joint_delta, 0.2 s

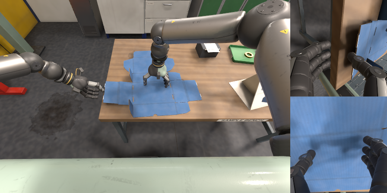R joints 98 12 -117 80 -66 12 -114, 578 -64 32, 0 1 -100, 4 -100 -1, 100, tips 0 -60 145, 23 58 147, 0 58 147, -23 58 147. L joints 90 63 -115 96 -40 27 -141, 525 258 23, 6 -62 -79, -1 -79 62, 36, tips 0 28 145, 23 -25 146, 0 -25 147, -23 -24 147. Torso joints 697. Base. Head -1 58. Camera 125 3 609, 53 -1 -85, -1 -100 0

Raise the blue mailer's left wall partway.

R480493491483514491493501t500500500i500500500m500501500r500500500 L500499500499500500500499t500499500i500500500m500500500r500500500 B500500500
